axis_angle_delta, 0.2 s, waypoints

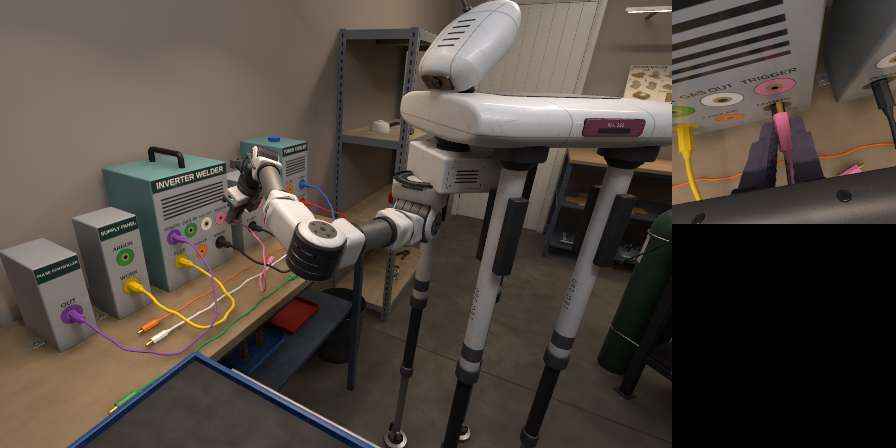R 705 -210 161, 42 -38 -82, -66 -75 1, 14. Base. Camera 610 783 558, -19 -90 -39, -98 19 3

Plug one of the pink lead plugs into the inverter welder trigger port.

position: 0.0 0.1 0.0; rotation: -0.41 -0.35 0.84 0.2; gripper: 0.0
base: 0.0 0.0 0.0
